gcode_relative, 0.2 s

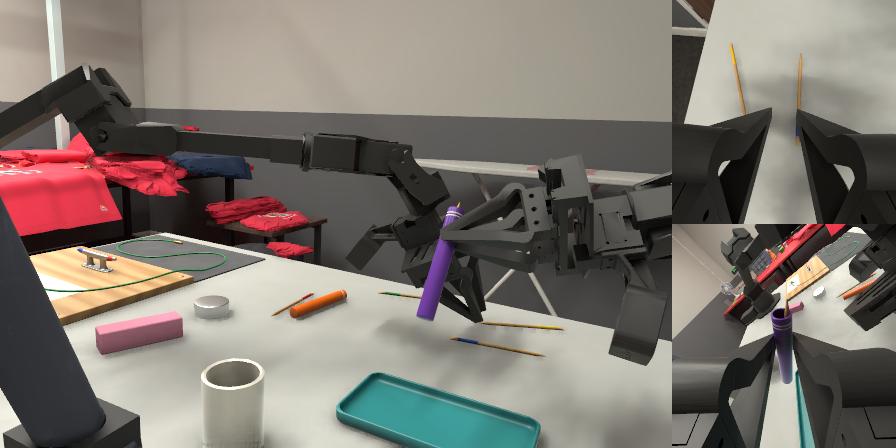R 288 -114 157, -17 95 -26, 82 -1 -57, 14. L 443 -104 40, 23 -46 -86, -97 -8 -21, 22. Camera -141 -219 256, 87 45 -20, 47 -88 3

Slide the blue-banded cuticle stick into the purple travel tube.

T1 G91 G1 X0.0 Y0.0 Z0.0 A0.0 B0.0 C0.0 S9.7
T2 G91 G1 X-4.1 Y3.8 Z-17.2 A0.2 B0.4 C0.1 S22.3
